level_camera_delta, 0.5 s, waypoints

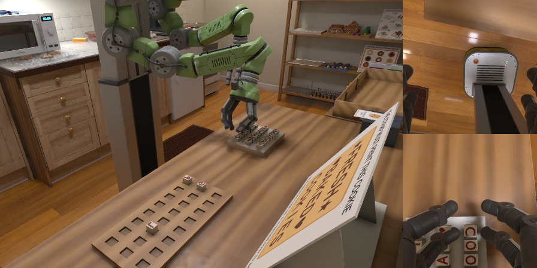R 105 409 839, -28 88 -38, -80 0 60, 26, tips 18 -21 147, 18 21 147, -18 21 147, -18 -20 146. L 158 359 1226, 0 100 0, -46 0 -89, 126, tips 18 74 147, 18 -74 147, -18 -74 147, -18 74 147. Base. Camera 486, -1 46 89, 100 2 0

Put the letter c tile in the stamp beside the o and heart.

R460450440500500500524t500488500i500512500m500512500r500488500 L500500500500500500500 B500500500
